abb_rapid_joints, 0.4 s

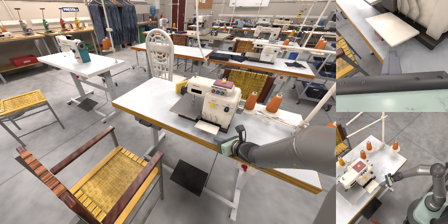R joints -9 17 1 130 111 41 35, 515 227 784, 48 72 -50, 83 -56 0, 0. Torso joints 279. Base. Camera 6 196 1304, 67 42 -61, 53 -85 0
MoveAbsJ [-9.1,17.3,1.3,130.4,111.5,41.3,35.1], vmax, fine, tool0;
g_MoveTo 0.0;
Set_torso [278.9];
Set_base [0.0,0.0,0.0];

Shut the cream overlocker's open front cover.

MoveAbsJ [-11.1,16.9,2.8,126.7,111.8,37.1,39.2], vmax, fine, tool0;
Set_base [0.1,-0.2,0.0];
